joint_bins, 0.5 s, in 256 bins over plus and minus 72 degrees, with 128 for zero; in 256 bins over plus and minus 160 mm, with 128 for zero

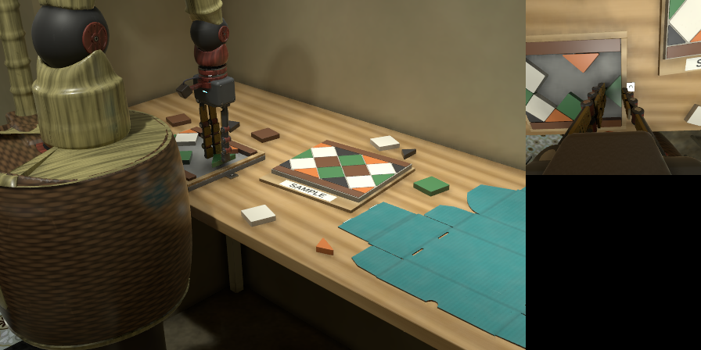R joints -25 8 49 110 1 13 13, 372 162 54, 0 0 -100, 21 -98 0, 33. Torso joints 285. Base. Camera -281 -1201 709, 44 79 -43, 86 -51 -5

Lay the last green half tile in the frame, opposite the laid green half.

128 130 129 127 128 126 128 45 128 128 128 128
